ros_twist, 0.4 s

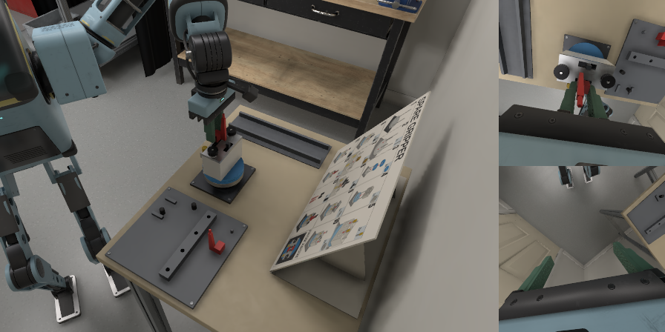R 429 -54 1186, 0 0 -100, 0 100 0, 110. L 330 487 995, 0 0 -100, 53 -85 0, 20. Base. Camera 904 254 1554, -59 34 -74, 47 88 3

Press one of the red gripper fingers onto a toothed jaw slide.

right_twist: {linear: {x: 0.000, y: 0.000, z: 0.000}, angular: {x: 0.00, y: 0.00, z: 0.00}}
right_gripper: {position: 0.110}
left_twist: {linear: {x: 0.000, y: 0.000, z: -0.021}, angular: {x: 0.00, y: 0.00, z: 0.00}}
left_gripper: {position: 0.010}
cmd_vel: {linear: {x: 0.000, y: 0.000}, angular: {z: 0.000}}
